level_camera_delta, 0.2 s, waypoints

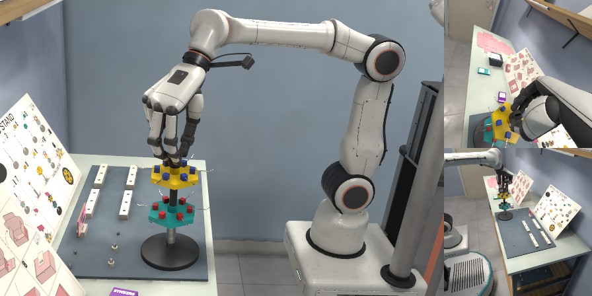R -61 440 969, 2 100 -3, -58 -1 -81, 20, tips 21 46 176, 34 85 178, 9 90 178, -14 61 79, -31 59 73. Base. Camera 721, 4 40 92, 100 -9 0

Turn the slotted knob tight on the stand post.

R500500498501558502486t501514496i499493498m500494498r500500500l501500501 B500500500
